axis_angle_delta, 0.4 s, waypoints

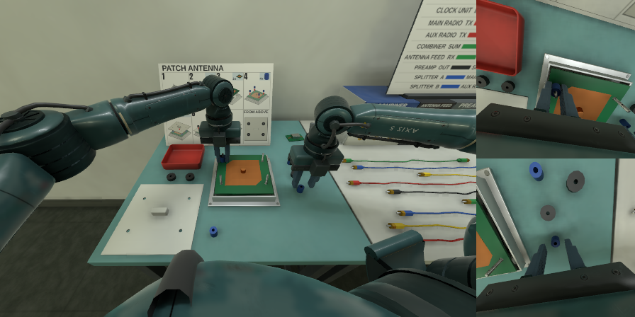R 336 -283 839, 0 0 -100, -27 -96 0, 36. L 489 -83 855, 0 0 -100, -27 -96 0, 17. Base. Head -16 42. Camera 110 -23 1194, 71 -21 -67, -28 -96 0

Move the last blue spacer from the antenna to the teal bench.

right position: 0.0 0.0 3.7; rotation: 0.39 0.92 0.00 0.1
left position: 0.2 1.7 4.6; gripper: 1.2
base: 0.0 0.0 0.0
head: 0.1 0.0
